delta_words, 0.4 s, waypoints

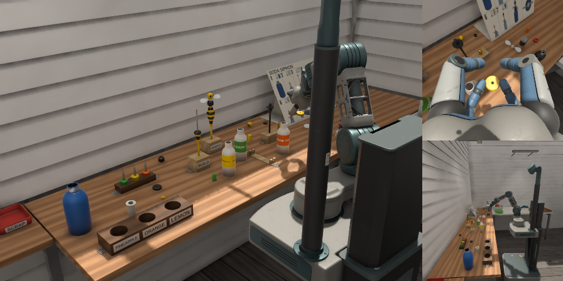R 363 647 1767, 1 64 77, 71 54 -46, 50, tips 0 -34 158, 34 0 157, 0 35 158, -35 0 157. Base. Camera 859, -1 41 91, 100 3 0

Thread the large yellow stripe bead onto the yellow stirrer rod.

R left 96 up 35 near 28 ccw 11 close 4t500500500i500500500m500497499r504500500 B500500500
